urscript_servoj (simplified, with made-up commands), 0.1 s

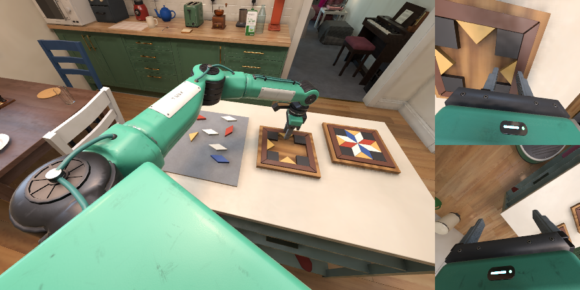R joints -6 119 12 112 118 -84 25, 458 -460 308, 0 0 -100, 0 100 0, 110. L joints 87 18 -100 61 92 -78 -21, 736 116 44, 0 0 -100, 91 42 0, 41. Torso joints 646. Base. Head 38 49. Camera 117 45 583, 51 40 -76, 61 -79 0
right: servoj([-0.1115, 2.0719, 0.2155, 1.9492, 2.0653, -1.4643, 0.4357])
right: rq_move(0)
left: servoj([1.5099, 0.3098, -1.7497, 1.0729, 1.6096, -1.3697, -0.3730])
left: rq_move(161)
set_torso([0.646])
set_base([0.000, 0.000, 0.0000])
set_head([0.6551, 0.8608])

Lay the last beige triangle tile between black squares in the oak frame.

right: servoj([-0.1104, 2.0726, 0.2159, 1.9510, 2.0658, -1.4645, 0.4374])
left: servoj([1.5350, 0.3679, -1.7383, 1.1578, 1.6097, -1.3855, -0.2774])
left: rq_move(156)
set_base([0.000, 0.000, -0.0004])
set_head([0.6538, 0.8604])
